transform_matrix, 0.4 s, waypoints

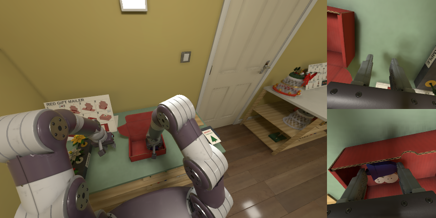R 414 -50 56, 26 0 -97, 0 100 0, 62. L 434 211 126, 15 -4 -99, -1 100 -5, 36. Base. Camera 24 -19 727, 73 -18 -66, -23 -97 0
right matrix: -0.967 -0.005 0.256 0.414 -0.005 1.000 -0.002 -0.050 -0.256 -0.004 -0.967 0.056; gripper: 0.062
left matrix: -0.988 -0.009 0.152 0.434 -0.016 0.999 -0.044 0.211 -0.151 -0.045 -0.987 0.126; gripper: 0.036
base: 0.000 0.000 0.000

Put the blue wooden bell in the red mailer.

right matrix: -0.968 -0.004 0.250 0.414 -0.003 1.000 0.005 -0.049 -0.250 0.004 -0.968 0.021; gripper: 0.047
left matrix: -0.988 -0.009 0.152 0.434 -0.016 0.999 -0.043 0.211 -0.151 -0.045 -0.987 0.126
